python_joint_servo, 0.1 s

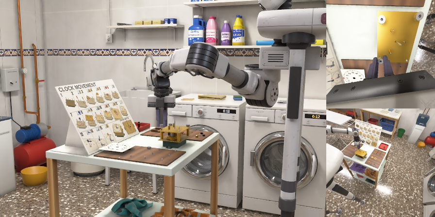R joints -69 112 89 122 71 78 -154, 640 38 93, 0 -1 -100, -98 -22 0, 15. Torso joints 623. Base. Camera 53 1456 403, 37 -91 -16, -93 -38 0
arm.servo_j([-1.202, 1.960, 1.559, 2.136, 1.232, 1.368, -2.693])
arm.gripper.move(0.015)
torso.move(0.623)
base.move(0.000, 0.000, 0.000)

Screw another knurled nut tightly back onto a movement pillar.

arm.servo_j([-1.201, 1.959, 1.561, 2.136, 1.234, 1.368, -2.692])
arm.gripper.move(0.000)
